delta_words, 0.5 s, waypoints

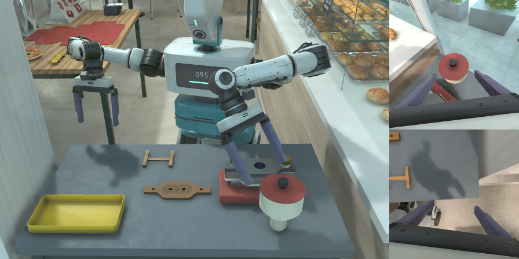R -373 693 1213, -3 99 -13, -97 0 23, 128. L 170 617 804, 43 77 -48, -75 0 -67, 128. Base. Camera 788, -1 52 85, 100 3 0

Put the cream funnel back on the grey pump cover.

R right 0 L right 40 down 73 near 46 B500500500
